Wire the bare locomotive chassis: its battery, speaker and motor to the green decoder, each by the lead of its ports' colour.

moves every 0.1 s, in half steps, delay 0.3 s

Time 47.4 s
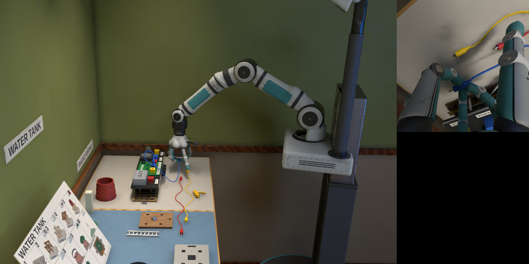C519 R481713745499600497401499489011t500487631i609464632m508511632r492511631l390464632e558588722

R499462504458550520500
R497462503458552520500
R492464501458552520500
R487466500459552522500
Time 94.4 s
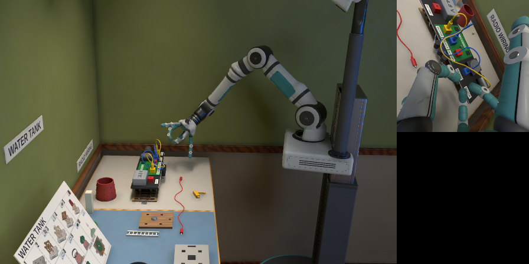C519 R472687742434562458457515589024t500480633i613463629m512516632r488516633l388463629e574574734

R514506382512458486500
R514508382513458487500
R514508384513456487500
R514508382515456489500
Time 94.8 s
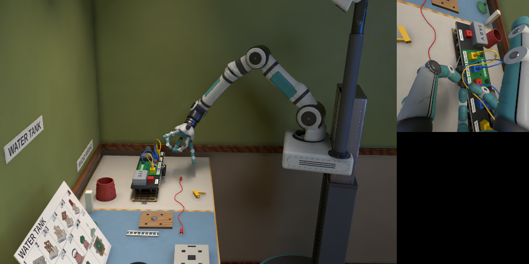C519 R476689717456571446434515574024t500480633i613463629m512516632r488516633l388463629e571573725

R514508382518456490500
R514506382519456494500
R514506382522456495500
R516508381522456497500
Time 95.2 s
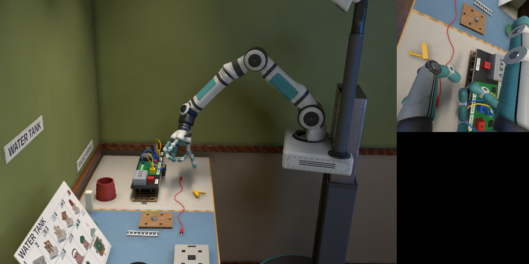C519 R479692691480580444415515551024t500480633i613463629m512516632r488516633l388463629e567573714

R516508381522458497500
R516508381523458501500
R515508379524458503500
R515506379525458505500
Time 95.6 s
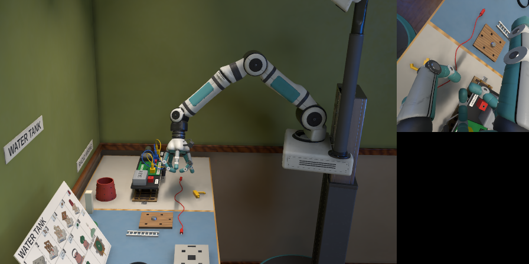C519 R482694666500589455403512523024t500480633i613463629m512516632r488516633l388463629e563575699

R518506381526460508500
R518508381527462510500
R518510381525464513500
R517518385524466515500
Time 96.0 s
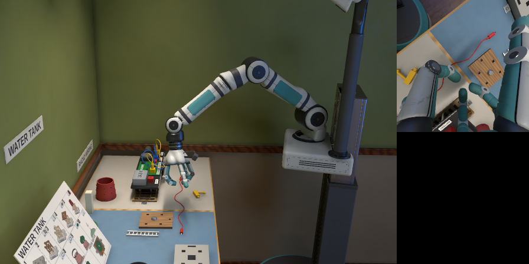C519 R485696641510596474401508494024t500480633i613463629m512516632r488516633l388463629e562580682

R518528395520470515500
R514546426514478512500
R508556460507488508500
R504548486
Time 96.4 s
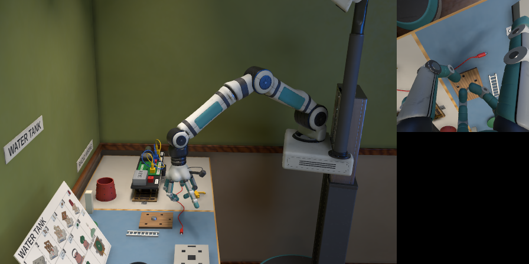C519 R488700616504600495405503469024t500480633i613463629m512516632r488516633l388463629e564586664

R503530497
R503512501
R503502503500500500500
hold
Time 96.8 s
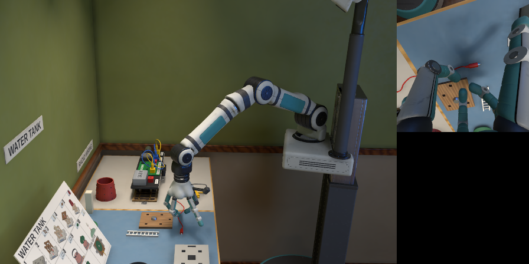C519 R489711608500600500408500462024t500480633i613463629m512516632r488516633l388463629e564595656

hold
R502502493500502500500t500499500m501502500r499501500
R501510485500504500500t500497500m502503500r498502500
R503524476500506500500
R501532472500508500500
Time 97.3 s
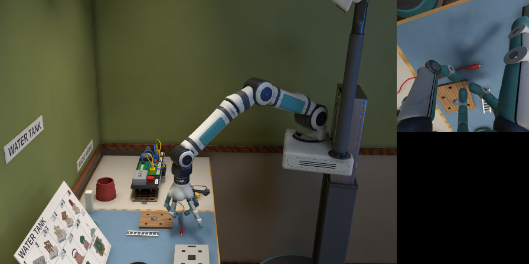C519 R489712608500600500408500462024t500480633i613463629m512516633r488516633l388463629e563596655

R501536479499508503500
R501534489499504503500
R501532497
R503528501
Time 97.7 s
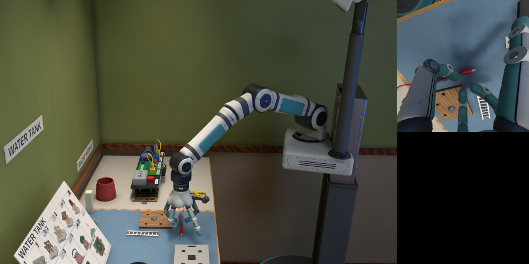C519 R489718602500600500406501466030t500477633i613463629m513519633r487518633l388463629e562602652

R503524501
R503516501
R503508501
hold
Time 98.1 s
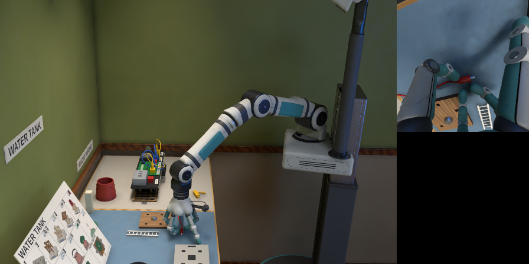C519 R489725601500600500406500467030t500477633i613463629m514519633r487518633l388463629e561607651

Rr500501500
hold
Rt500502500m499499500r501499500
R503502501t500505500m497496500r503496500
Rt500508500m495493500r505493500
R503502503t500510501m494491501r506492501
Rt500502499i499500501m499498499r501498499l501500501
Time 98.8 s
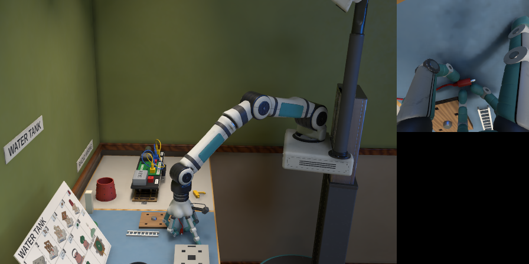C519 R489727601500600500406500467029t500477632i613463629m513519632r487518632l388463629e561609651

Rt500504497i495502504m497496497r503497497l505502504
Rt500506494i494502505m496495494r503496494l506502505
Rt500506496i494502505m497495496r503496496l506502505
Ri494502505m497495497r503496498l506502505
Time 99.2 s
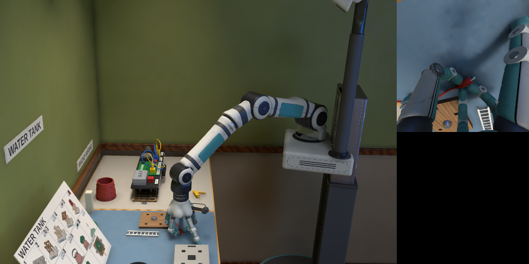C519 R489727601499600500406499467013t500486632i613463629m509512633r492511633l388463629e561609651

Rt500505497
Ri494502505l506502505
R503488501i494502505r502496498l506502505
R503474501t500506497m496495497
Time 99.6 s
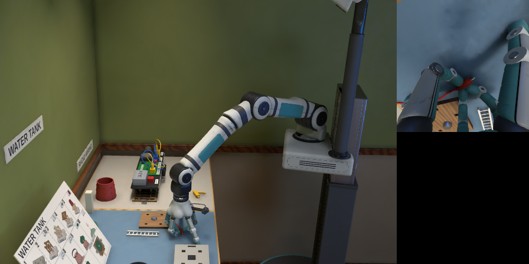C519 R489727601500600500406500467010t500487630i610465632m508511630r493511630l391465632e561609651

R503454501i494502505r502495497l506502505
R503442503t500503498i494502504m498497498r501497498l506502504
R503448501i494502504l507502504
R503464503t500504497i495501504l506502504
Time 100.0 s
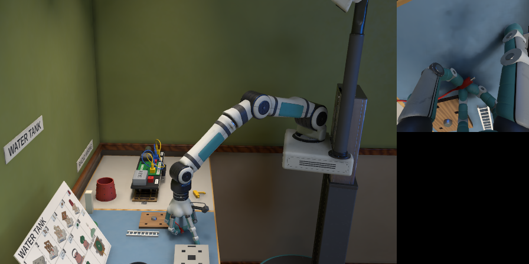C519 R489725601500600500406500467010t500487631i605466636m508511631r493510631l396466636e561608651

R503482501i494502503l507502504
Rr502497499l507502504
Ri498501501l504501502
Ri496501502l503501501
